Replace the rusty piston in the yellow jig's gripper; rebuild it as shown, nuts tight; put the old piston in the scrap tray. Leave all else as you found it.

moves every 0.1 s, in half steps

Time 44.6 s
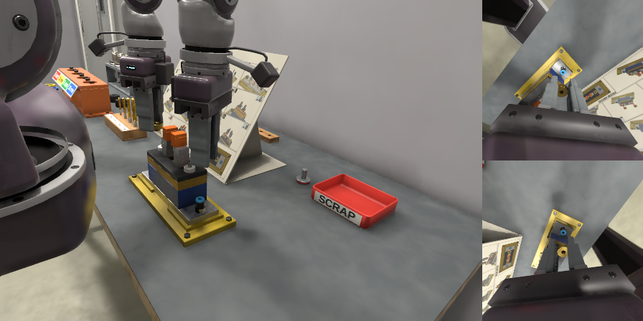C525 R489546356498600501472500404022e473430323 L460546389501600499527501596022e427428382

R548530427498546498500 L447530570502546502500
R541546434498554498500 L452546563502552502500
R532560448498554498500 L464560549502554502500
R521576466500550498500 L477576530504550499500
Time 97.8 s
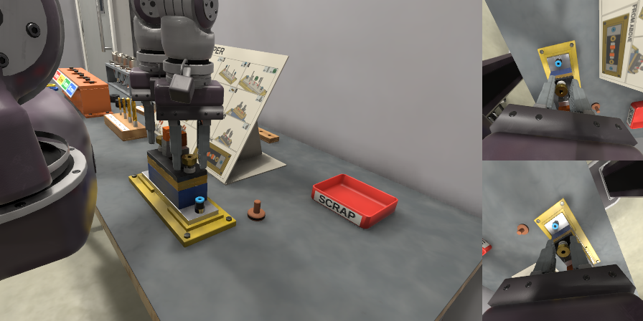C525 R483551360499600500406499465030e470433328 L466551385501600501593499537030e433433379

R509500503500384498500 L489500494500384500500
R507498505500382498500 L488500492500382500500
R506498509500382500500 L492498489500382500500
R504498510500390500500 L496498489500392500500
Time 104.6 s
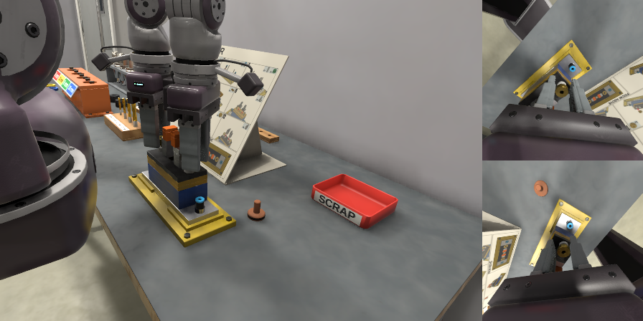C525 R484551362499600500483499401030e471434330 L464551383500600500515500599030e432432378

R500498500500480500470 L499498496500480500470
R499498496502522500500 L500500502500522500500
R497500494502554500500 L501500504500554500500
R494500491500584500500 L501500506500584500500
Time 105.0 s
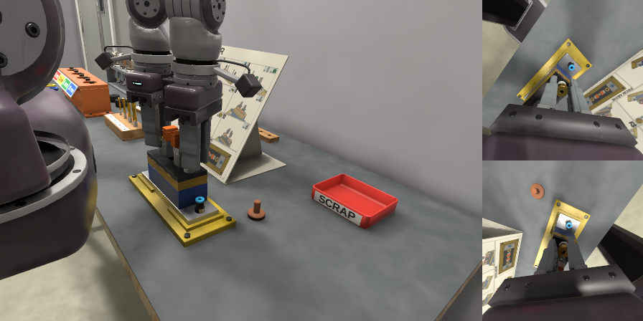C525 R484551362499600500468500405022e471434330 L464551383500600500530500595024e433432378

R492498491500606500500 L503500508500606500500
R490498491500616500500 L505500507500618500500
R489498494500618500500 L507500505500618500500
R487498496502618500500 L509500503500618500500
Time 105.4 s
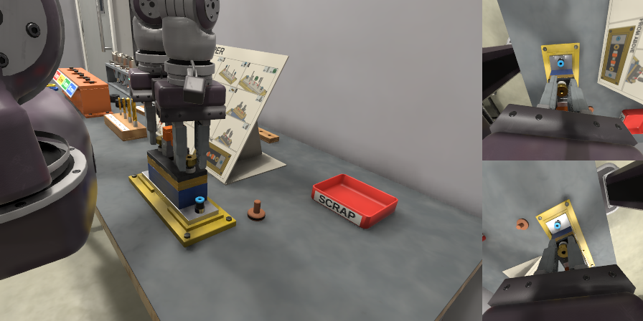C525 R483551360499600500404500471022e470433329 L466551385500600500595499531024e433433379

R487498498502610500500 L509500503500610500500
R492498499502568500500 L506500501500568500500
R496498501500524500500 L502500500500524500500
hold
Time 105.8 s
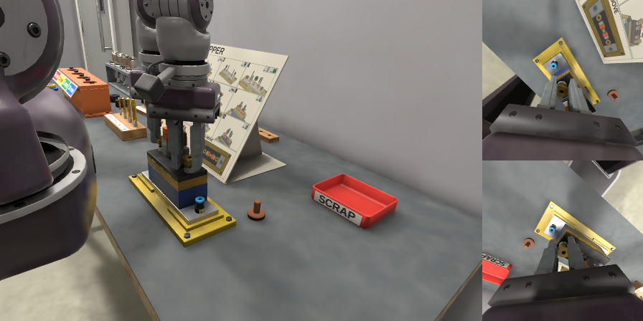C525 R482551360500600501401500513022e469433329 L467551385501600500599499489024e434433379

hold
R500498500500474500510 L496500501500474500510
R504498499500444500508 L494500499500444500506
R506500501500414500500 L491498497500414500500
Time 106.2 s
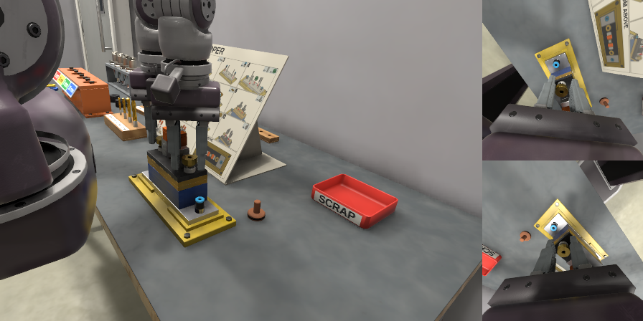C525 R482551360500600501401500485030e470433329 L466551385501600500598499517030e434433379

R509500503500394500500 L489498496500394500500
R509498505498384498500 L489498494500384500500
R507498507500382498500 L490500491500382500500
R505500507500382500500 L492500489500382500500
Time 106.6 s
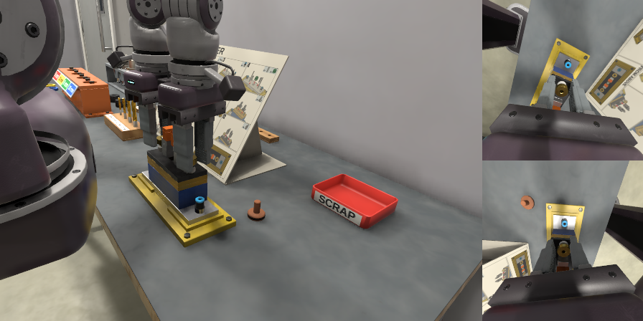C525 R484551361499600500448500415030e471433330 L464551384501600500550499587030e433432379

R503500508500392500500 L494498489500392500500
R501498506500432498500 L497498492500432500500
R500498500500480498470 L498500498500480500470
R499498496500522500500 L498500502500522500500
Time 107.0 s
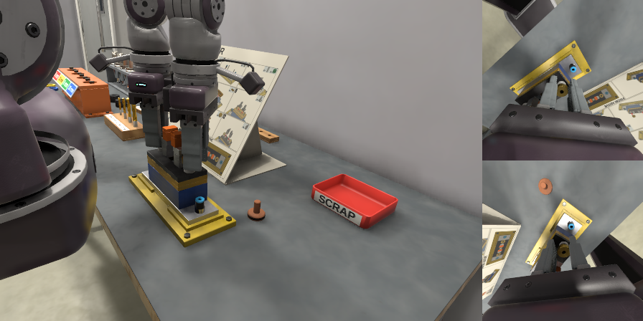C525 R485551362499600500484500401023e471434331 L464551383501600500514500599024e432432378

R497498494500554500500 L499500504500554502500
R494498491502584500500 L501498506500584502500
R492498491502606500500 L503500508500606500500
R490498491500616500500 L505500507500616500500
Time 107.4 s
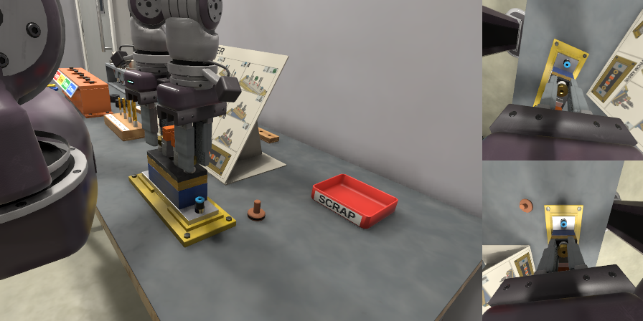C525 R484551361499600501434500425022e471433329 L465551384500600500565500576024e433432379

R489498494500618502500 L507500505500618500500
R487498496502618502500 L509500503500618500500
R487498498502608502500 L508500501500608500500
R492498499500568502500 L506500501500568500500
